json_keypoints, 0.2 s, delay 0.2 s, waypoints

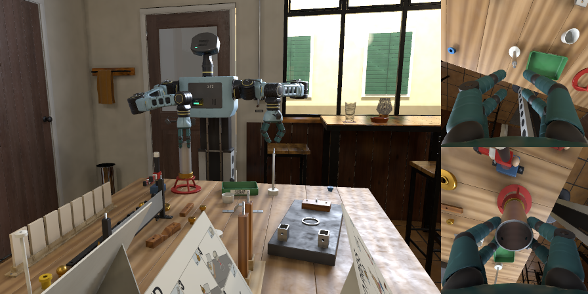R 433 -13 228, 0 1 -100, -95 -30 0, 39, tips 19 -28 130, 19 27 131, -19 26 131, -19 -28 131. L 397 402 259, 0 0 -100, 39 -92 0, 26, tips 19 21 131, 19 -21 131, -19 -21 131, -19 21 131. Base. Camera 1966 551 514, -95 -24 -18, -24 97 -1
{"right": {"points": [433.0, -14.1, 347.8, 460.6, -4.7, 227.8, 404.6, -22.2, 227.8], "thumb": [19.5, -27.8, 129.9], "index": [18.6, 27.1, 130.6], "middle": [-18.6, 26.4, 130.6], "ring": [-18.6, -27.8, 130.7]}, "left": {"points": [396.7, 401.8, 378.7, 405.8, 381.1, 258.7, 388.1, 423.2, 258.8], "thumb": [18.9, 20.9, 131.2], "index": [18.6, -21.0, 131.0], "middle": [-18.6, -21.0, 131.1], "ring": [-18.6, 20.8, 131.3]}, "base": [0.0, 0.0, 0.000]}

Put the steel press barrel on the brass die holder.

{"right": {"points": [434.4, -13.7, 345.5, 450.1, -28.7, 225.4, 418.8, 3.1, 225.6], "thumb": [18.5, -4.8, 123.0], "index": [20.6, -11.8, 112.6], "middle": [-16.6, -11.6, 112.6], "ring": [-16.6, 11.3, 112.7]}, "left": {"points": [398.2, 402.1, 379.3, 406.3, 381.1, 259.2, 389.0, 423.5, 259.4], "thumb": [18.9, 20.6, 131.8], "index": [18.6, -21.4, 131.3], "middle": [-18.6, -21.3, 131.4], "ring": [-18.6, 20.6, 131.5]}, "base": [0.2, -0.1, -0.001]}
